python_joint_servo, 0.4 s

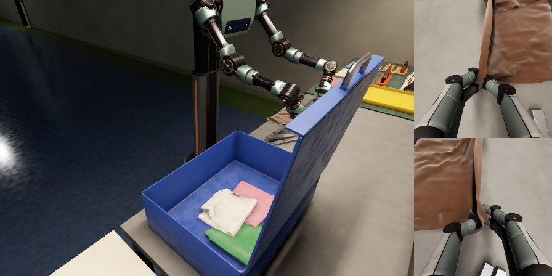R joints 34 -1 49 37 -77 -10, 618 -88 868, 12 60 -79, 99 0 15, 0, tips 0 0 143, 12 4 147, -12 3 148. L joints 35 4 47 42 -78 -13, 620 139 868, 12 -60 -79, -99 1 -16, 0, tips 0 -10 140, 12 3 144, -12 4 143. Torso joints 824. Base. Camera 994 -1222 1458, -56 63 -54, 74 67 0
right.servo_j([0.599, -0.016, 0.847, 0.651, -1.340, -0.167])
right.gripper.move(0.000)
right.move_thumb(0.000, 0.000, 0.143)
right.move_index(0.012, 0.004, 0.147)
right.move_middle(-0.012, 0.003, 0.148)
left.servo_j([0.615, 0.076, 0.817, 0.731, -1.369, -0.230])
left.gripper.move(0.000)
left.move_thumb(0.000, -0.010, 0.140)
left.move_index(0.012, 0.003, 0.144)
left.move_middle(-0.012, 0.004, 0.143)
torso.move(0.824)
base.move(0.000, 0.000, 0.000)

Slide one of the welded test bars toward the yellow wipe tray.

right.servo_j([0.599, -0.015, 0.847, 0.651, -1.341, -0.167])
right.move_thumb(0.000, 0.026, 0.125)
right.move_index(0.012, -0.020, 0.132)
right.move_middle(-0.012, -0.024, 0.131)
left.move_thumb(0.000, -0.026, 0.127)
left.move_index(0.012, 0.019, 0.133)
left.move_middle(-0.012, 0.020, 0.132)
